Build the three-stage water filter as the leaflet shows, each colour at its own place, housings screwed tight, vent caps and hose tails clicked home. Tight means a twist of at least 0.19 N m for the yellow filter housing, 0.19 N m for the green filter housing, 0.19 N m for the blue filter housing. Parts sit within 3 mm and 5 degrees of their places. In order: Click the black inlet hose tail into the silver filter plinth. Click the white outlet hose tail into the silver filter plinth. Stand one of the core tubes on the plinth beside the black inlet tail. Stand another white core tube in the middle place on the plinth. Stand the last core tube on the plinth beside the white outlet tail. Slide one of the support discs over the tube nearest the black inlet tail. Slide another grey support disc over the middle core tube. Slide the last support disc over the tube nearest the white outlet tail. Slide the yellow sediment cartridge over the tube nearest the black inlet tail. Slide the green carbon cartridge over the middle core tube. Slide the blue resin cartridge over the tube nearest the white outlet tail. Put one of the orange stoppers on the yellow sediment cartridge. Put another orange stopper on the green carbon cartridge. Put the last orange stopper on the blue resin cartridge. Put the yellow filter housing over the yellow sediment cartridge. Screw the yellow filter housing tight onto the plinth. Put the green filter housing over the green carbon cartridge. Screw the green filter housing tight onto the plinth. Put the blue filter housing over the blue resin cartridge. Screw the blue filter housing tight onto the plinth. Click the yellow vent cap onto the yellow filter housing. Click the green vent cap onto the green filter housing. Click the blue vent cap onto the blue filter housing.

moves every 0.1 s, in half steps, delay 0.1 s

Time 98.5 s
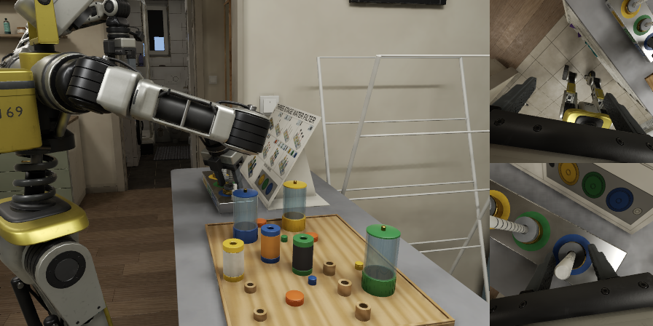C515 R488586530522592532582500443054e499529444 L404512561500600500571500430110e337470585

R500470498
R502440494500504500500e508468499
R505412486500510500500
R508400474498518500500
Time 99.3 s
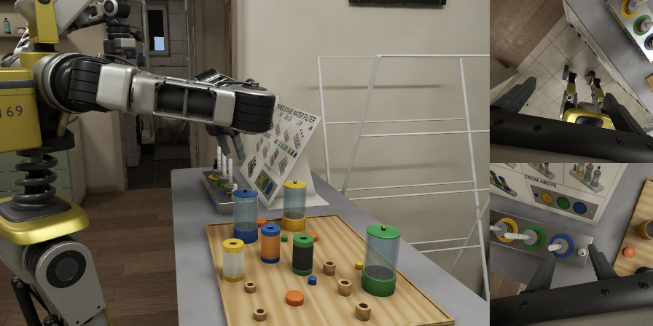C515 R492559517529593524563500422054e501518439 L404512561500600500571500430110e337470585

R524500383498576506500
R520506381498578506500
R514504379498578504500
R510504378498578504500
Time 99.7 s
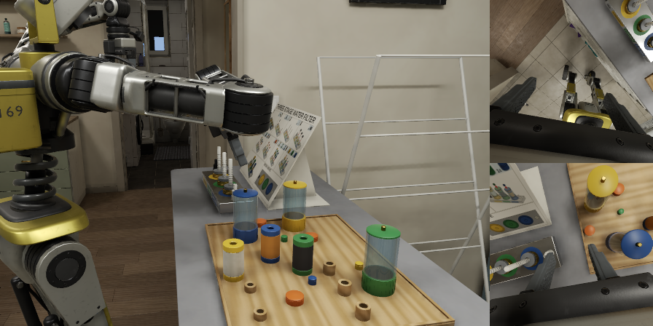C515 R497558492534594504511501401054e499516423 L404512561500600500571500430110e337470585

R506506380500578506500
R502506380502578506500
R498508380502576504500
R494514383502576504500
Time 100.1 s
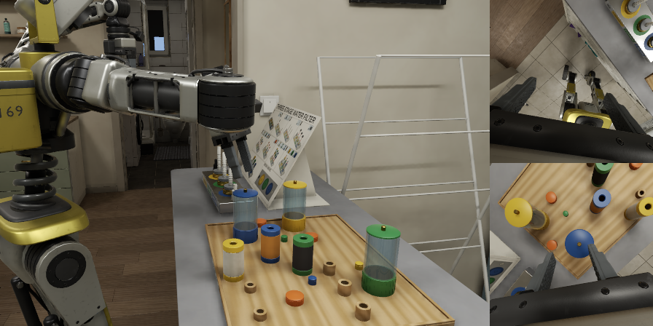C515 R498559466528595487454501411054e492511404 L404512561500600500571500430110e337470585

R492522387502576504500
R488532389502574504500e425460429
R485538391502570502500e420464436
R483542397504562502500e419466448
